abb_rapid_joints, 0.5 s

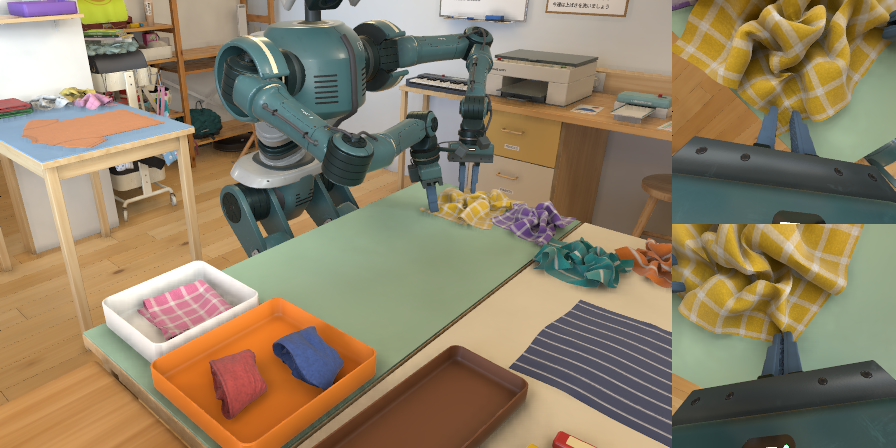R joints 69 3 -93 104 -121 85 58, 326 103 15, 14 14 -98, 70 -71 0, 3. L joints 99 73 -125 132 73 -60 9, 325 261 15, 8 -12 -99, -79 -61 1, 18. Torso joints 296. Base. Camera 1028 -982 565, -62 66 -42, 73 69 -1
T_ROB_R: MoveAbsJ [69.5,2.8,-93.2,104.3,-120.6,84.6,57.6], vmax, fine, tool0;
T_ROB_R: g_MoveTo 2.6;
T_ROB_L: MoveAbsJ [98.8,72.6,-125.2,131.7,72.5,-60.2,9.3], vmax, fine, tool0;
T_ROB_L: g_MoveTo 18.1;
Set_torso [295.5];
Set_base [0.0,0.0,0.0];

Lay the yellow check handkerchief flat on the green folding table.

T_ROB_R: MoveAbsJ [69.3,2.8,-93.5,104.0,-120.7,84.4,57.5], vmax, fine, tool0;
T_ROB_R: g_MoveTo 3.9;
T_ROB_L: MoveAbsJ [98.2,71.3,-125.0,132.6,71.3,-60.4,11.8], vmax, fine, tool0;
T_ROB_L: g_MoveTo 35.6;
Set_base [0.1,-0.1,0.0];
